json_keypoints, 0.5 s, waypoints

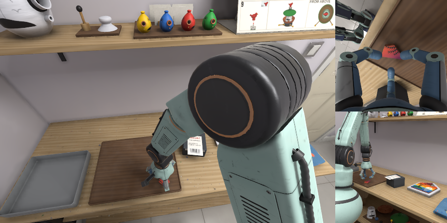R 295 186 52, 0 0 -100, 99 14 -1, 44, tips 0 -30 133, 26 15 133, -26 15 133. Base. Head -8 45. Camera 54 199 717, 70 -10 -71, -14 -99 0
{"arm": {"points": [296.0, 186.8, 171.5, 263.5, 181.8, 51.7, 327.2, 191.0, 51.3], "thumb": [0.0, -30.2, 133.0], "index": [25.8, 15.1, 132.9], "middle": [-26.3, 15.2, 132.8]}, "base": [0.0, 0.0, 0.000], "head": [-0.139, 0.786]}

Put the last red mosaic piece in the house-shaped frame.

{"arm": {"points": [294.7, 186.3, 136.5, 262.3, 181.5, 16.7, 326.1, 190.8, 16.4], "thumb": [0.0, -30.3, 133.0], "index": [25.7, 15.0, 132.9], "middle": [-26.3, 15.0, 132.8]}}
